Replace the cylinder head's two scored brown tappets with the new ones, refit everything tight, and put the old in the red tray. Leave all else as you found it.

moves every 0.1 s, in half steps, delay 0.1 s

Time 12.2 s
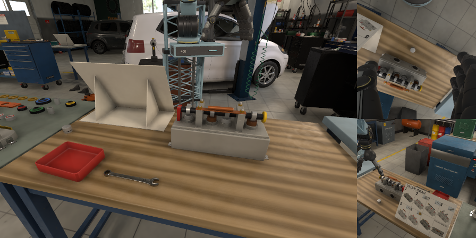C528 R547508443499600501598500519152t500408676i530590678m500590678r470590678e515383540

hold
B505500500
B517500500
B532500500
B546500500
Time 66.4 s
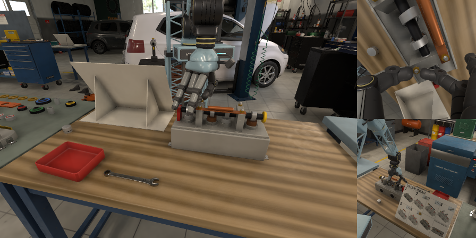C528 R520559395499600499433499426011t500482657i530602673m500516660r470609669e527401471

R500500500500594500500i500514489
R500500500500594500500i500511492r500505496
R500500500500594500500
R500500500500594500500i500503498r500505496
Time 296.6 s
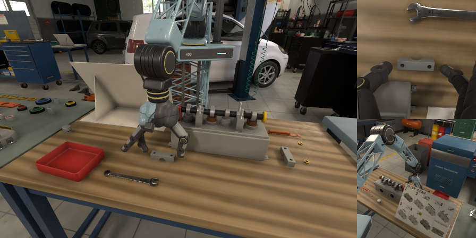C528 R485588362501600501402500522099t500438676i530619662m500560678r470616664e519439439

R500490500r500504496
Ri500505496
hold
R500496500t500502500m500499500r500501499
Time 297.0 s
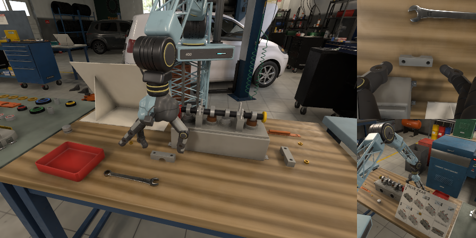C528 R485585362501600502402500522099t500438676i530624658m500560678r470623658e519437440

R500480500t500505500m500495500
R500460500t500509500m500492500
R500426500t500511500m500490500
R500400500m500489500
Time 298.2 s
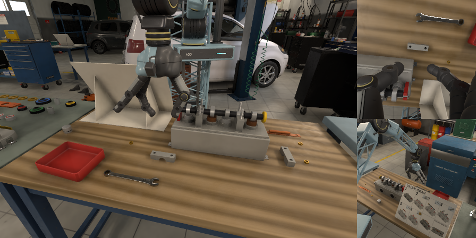C528 R488553363500600502401500514045t500464676i530623659m500532678r470624657e523419452

R543480516500464506500t500502500i500502498m500498500r500500501
R549484521500458506500t500503500i500502498m500498500
R558486524500450506500t500502501m500507502
R564488529499444508500i500503497m500504501e516466534
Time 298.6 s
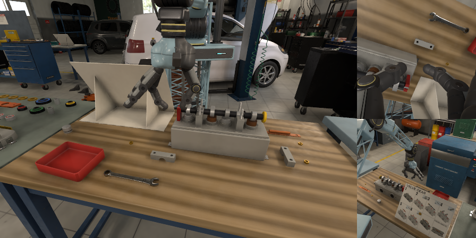C528 R496549367496600501401496489034t500468675i530623659m500525677r470624658e527413457

R573488533498434510500t500501500e517462541
R581490536497428508500e521460546
R582492537495428507500
R578494536495432507500
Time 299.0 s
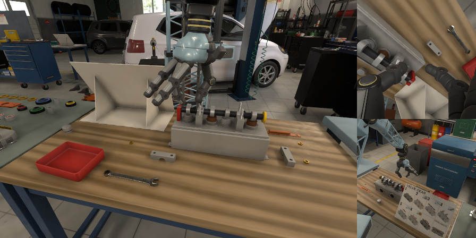C528 R508548372491600497413491452036t500469676i530622659m500528678r470624657e530406465

R567496532494438505500
R560500527495446504500
R552504524495454504500
R545508519496460501500
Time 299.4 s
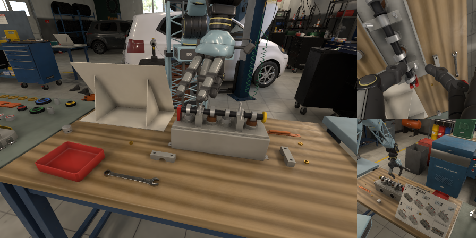C528 R525547379490599488448485416036t500469676i530622659m500528678r470624657e533399473

R537512518497466500500
R529516515497472500500
R523518512497480500500
R518522508498484501500
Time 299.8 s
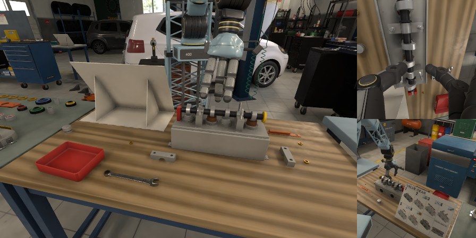C528 R533549383493598483472482406036t500469676i530622659m500528678r470624657e533398476

R510526505
R504526502500496500500
R501518502
hold
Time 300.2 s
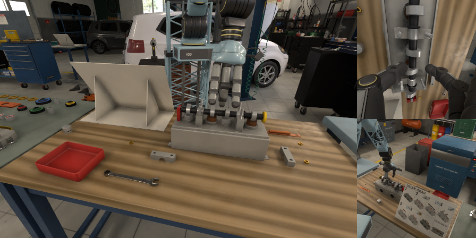C528 R535554384494598482479481404036t500469676i530622659m500528678r470624657e533399474

hold
hold
R500514500
R500528500499500498500
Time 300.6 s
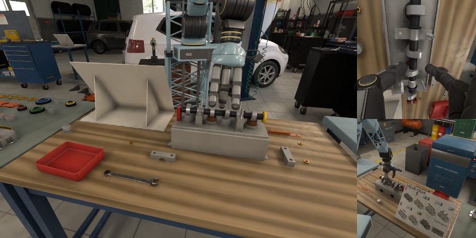C528 R535555384494598482479481404036t500469676i530622659m500528678r470624657e533400473

R500534500
R500528500
R500522500
R500522500
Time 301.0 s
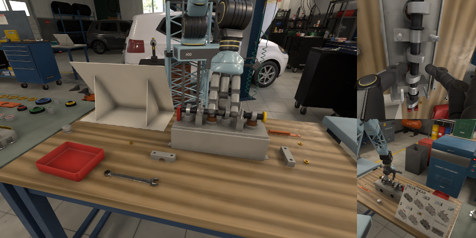C528 R536561384494598482479481404036t500469676i530622659m500528678r470624657e534402470

R500522500
R500520500
R500512500
hold
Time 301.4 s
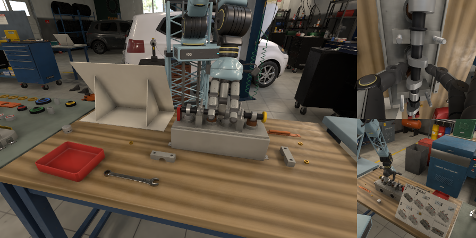C528 R536565384494598482479481404036t500469676i530622659m500528678r470624657e534405467

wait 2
Rt500501500i500502498m500498500
Rt500505500m500495500
Rm500495500
Rt500505500i500503497m500495500
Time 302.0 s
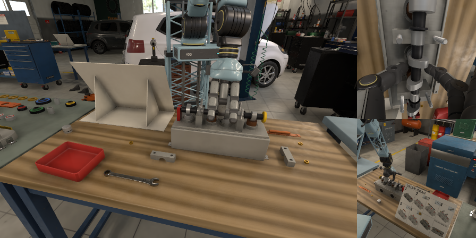C528 R535566384494598482479481404031t500472676i530621660m500525678r470624657e534405467

Rt500505500m500495500
Rt500505500m500495500
Rt500504500m500495500
Rt500504500m500495500
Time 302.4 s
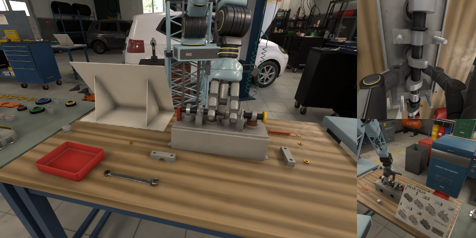C528 R535566384494598482479481404019t500477676i530621661m500520678r470624657e534405467

R500500500t500499500m500495500
Rt500504498i500503497m500493497r500499501
Rt500512495i500500499m500481491r500494505
Rt500521491i500497503m500471485r500493506
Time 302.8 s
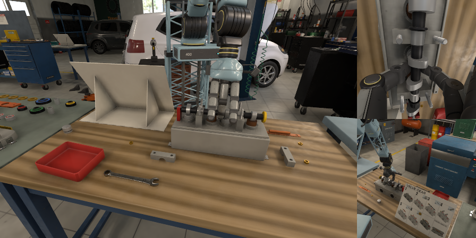C528 R535566384494598482479481404016t500478676i530620661m500516678r470624658e534405467

Rt500522491i500494504m500470484r500492506
R500492500i500494504r500492506
R500484500i500493505m500470485r500492506
R500478500i500492505r500492505
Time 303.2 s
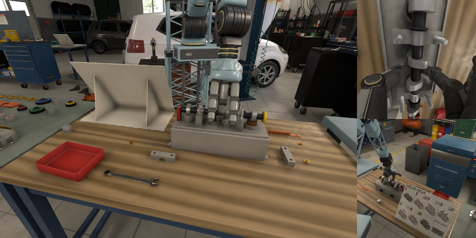C528 R535566384494598482479481404013t500479675i530612667m500516677r470614666e534405467

R500472500i500492505r500492505
R500466500i500493504r500492505
R501454502i500493504r500492505
R500452503r500492504
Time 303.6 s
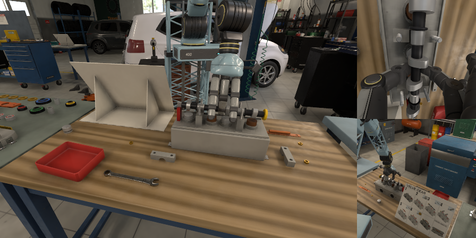C528 R536561384494598482479481404013t500479675i530604672m500516678r470604672e534403469

R500458503
R498476501
R500488500i500498501r500497501
hold
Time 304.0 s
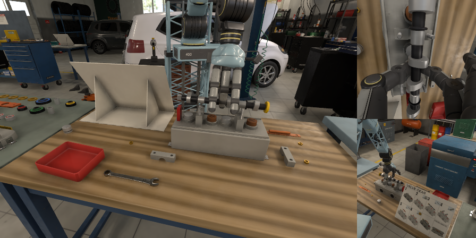C528 R535556384494598482479481404013t500479675i530600675m500516678r470597675e533400473

hold
R500474500
R500456500
R500442497
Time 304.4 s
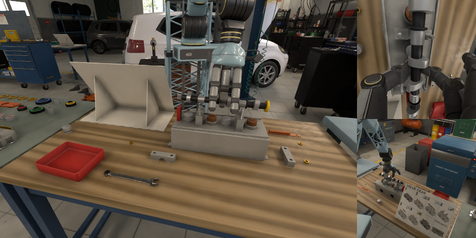C528 R536554384494598482479481404013t500479675i530598675m500515678r470595676e533399473

R500446494
R500454484503500500500
R500464479504500499500
R499476472504500499500
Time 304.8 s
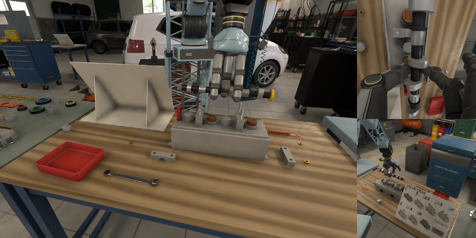C528 R536545382494598483479482404013t500479675i530598675m500515678r470595676e532396478

R500486466504500499500
R503496461504500499500
R503504455504500499500
R501516449506500498500
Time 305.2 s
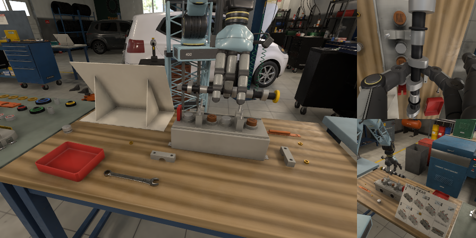C528 R536544374495599486479485403013t500479675i530598675m500516678r470595676e531399473

R499526440506500498500
R499536435506500498500
R500544432506502498500
R501548431506502498500
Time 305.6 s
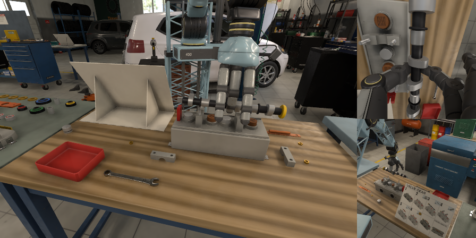C528 R536551362496600491479491403013t500479675i530598675m500516678r470595676e531409462

R501552433506500498500
R500554439506498498500
R500554445506500498500
R500552450
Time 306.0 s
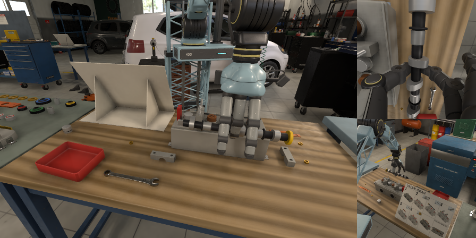C528 R536564349497600497479497402013t500480675i530598675m500516678r470595676e530425447

R500552457502500499500
R500554466502500499500
R501554470502500499500
R500554476502500499500
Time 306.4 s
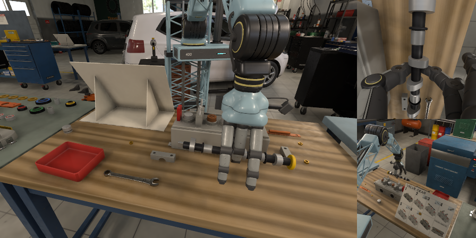C528 R536577340498600500478500402013t500480675i530598675m500516678r470595676e530441438

R500552482e491554474
R499550490
R499544496
R502526499
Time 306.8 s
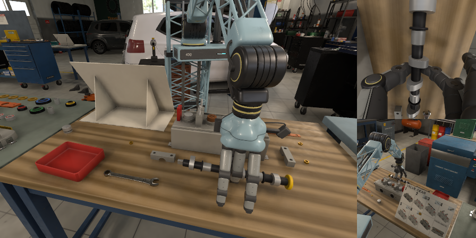C528 R536589337498600501478501402013t500480675i530598675m500516678r470595676e529453432

R503512500
R500502500
R498500501
R498498501
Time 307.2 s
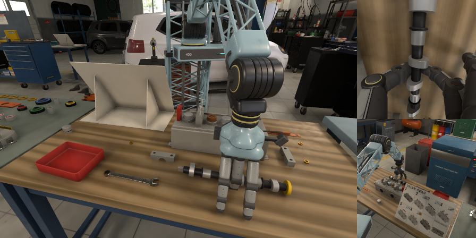C528 R536594336498600501478500402013t500480675i530598675m500516678r470595676e529457430

hold
hold
R501500502t500510496m500484493
Rt500499500m500499500
Rm500501500
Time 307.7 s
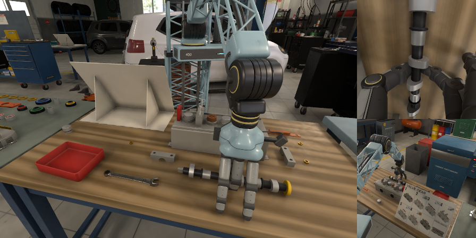C528 R536594336499600501478500402014t500480675i530598675m500516678r470595676e529457430

hold
Rt500500499
R498502501t500499500m500501500
Rt500498500m500502500
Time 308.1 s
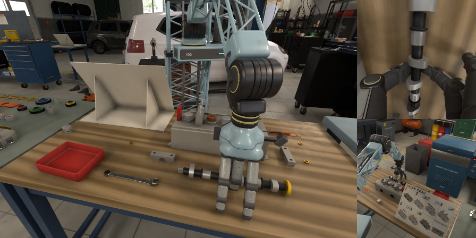C528 R536594336499600500478500402017t500477675i530598675m500518678r470595676e529457430

hold
hold
R500498500m500501500
R500486500
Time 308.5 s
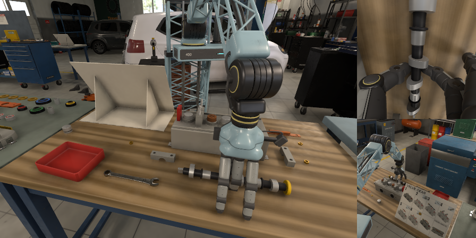C528 R536594337499600500478500402019t500477675i530598675m500519678r470595676e529457430

R500470500
R500456500t500501500
R500452500t500502500
R501444502t500501500i500513492m500501500r500514493
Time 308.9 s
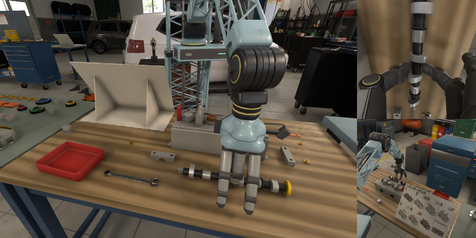C528 R536588337499600500478500402021t500476675i530598675m500520678r470595676e529454432

R501436502i500519488r500520489
R502434506t500499501i500520487r500520488
R504440507i500514490r500515489
R508444512i500508493r500510492
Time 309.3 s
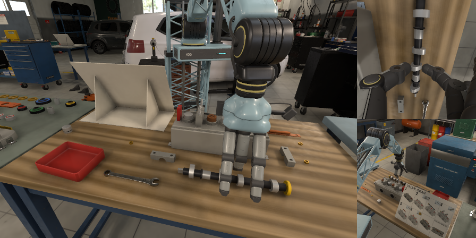C528 R536577337499600500478500402021t500477675i530616665m500521678r470613666e529446435

R512444516i500504496r500507494
R514448525i500504496
R516452528i500503497
R521454534i500503497r500501499
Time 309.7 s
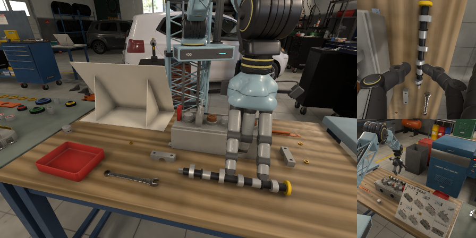C528 R539564341499600500478500402022t500476676i530620661m500521678r470624658e530437440

R525454539i500503497
R526458546i500503497
R529460549i500503497
R533464554i500503497
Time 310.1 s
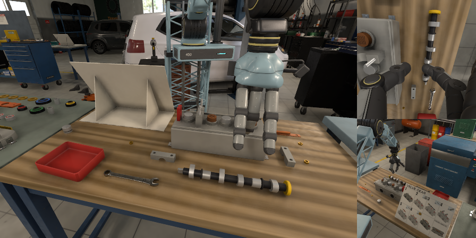C528 R544555349498600500478500402022t500476676i530618663m500521678r470624657e532427447

R537466558i500503497
R536470561i500504496
R536474561
R534482558i500506495
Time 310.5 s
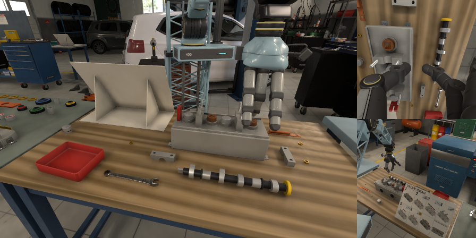C528 R551549361499600500478499402022t500476676i530615665m500521678r470624657e535416456

R530490553
R528498545
R525506539i500505496
R521514534i500505496
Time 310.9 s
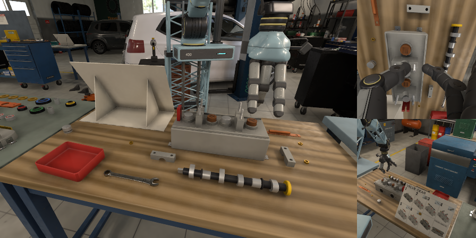C528 R557547371499600500478499402022t500476676i530618663m500521678r470624657e538409463

R518520530i500505496
R514528522i500504496
R509534516
R503538510
